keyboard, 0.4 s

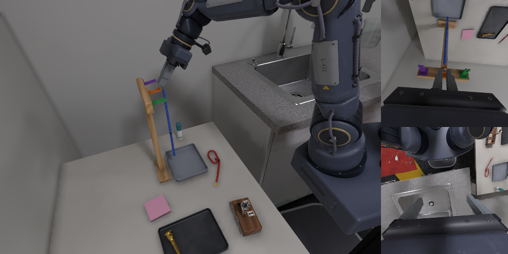R 474 179 734, 0 100 0, -97 0 -24, 110. L -109 313 606, -54 82 -19, 34 0 -94, 9. Camera 717, -4 64 77, 100 7 0

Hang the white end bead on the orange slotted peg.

L> a11 f5 s4 x1
